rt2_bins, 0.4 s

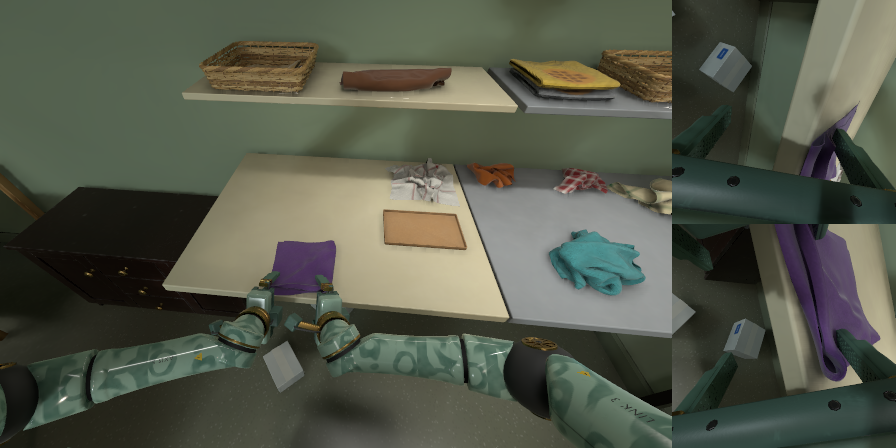R 455 85 789, 73 35 -59, 63 0 78, 110. L 455 201 787, 78 0 -62, 62 0 78, 110. Base. Head 6 46. Camera 135 8 1406, 69 7 -72, 10 -99 0

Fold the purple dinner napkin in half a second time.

0 118 128 126 128 114 128 1 118 128 125 128 113 128 0 128 128 128 128 128
